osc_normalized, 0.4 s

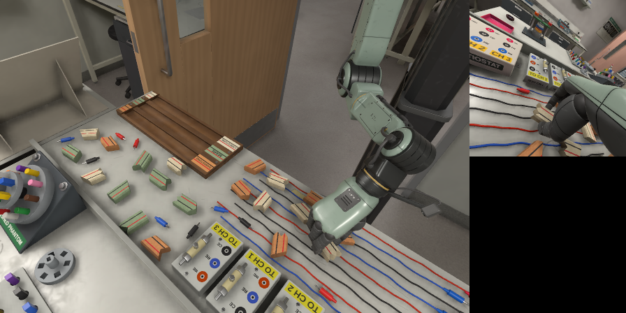R -28 478 51, 0 0 -100, 58 82 0, 16, tips 20 32 148, 20 81 150, 8 53 84, -13 49 75. Base. Camera 26 851 637, 32 -62 -72, -87 -49 3

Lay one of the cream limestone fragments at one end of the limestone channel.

[0.537, -0.198, 0.145, -0.005, -0.006, 0.078, 0.99, -0.001, 0.006, -0.003, 0.000, 0.000, 0.000, 0.001, 0.001, -0.023, 0.000, 0.006, -0.018, 0.000, 0.000, 0.000]
